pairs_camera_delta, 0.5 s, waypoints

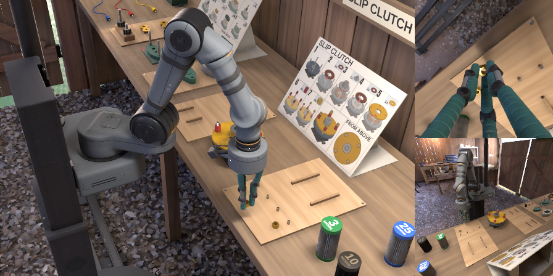R 106 174 1370, 2 80 60, -48 -52 71, 16. Base. Camera 1027, -1 -80 -60

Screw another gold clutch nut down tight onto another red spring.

position x=-27 y=-109 z=+57 rotation rx=-0.9 ry=-41.1 rz=-30.7 grip=-7
